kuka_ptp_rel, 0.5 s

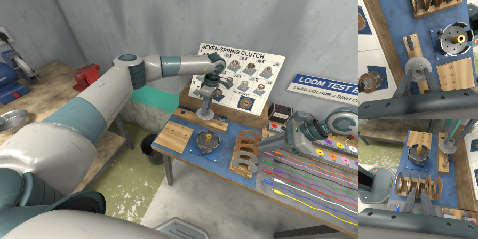R joints 82 57 -92 114 -82 57 -33, 549 -187 118, 4 50 -87, 100 -9 0, 18. L joints 85 18 -92 73 -94 86 -47, 711 86 100, 0 1 -100, -98 22 0, 42. Torso joints 716. Base. Camera 132 26 633, 63 24 -74, 35 -94 0

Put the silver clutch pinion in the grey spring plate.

L: PTP_REL {A1 2.00, A2 2.36, A3 0.77, A4 14.09, A5 1.56, A6 2.10, A7 9.63}
L: GRIP(32.7)
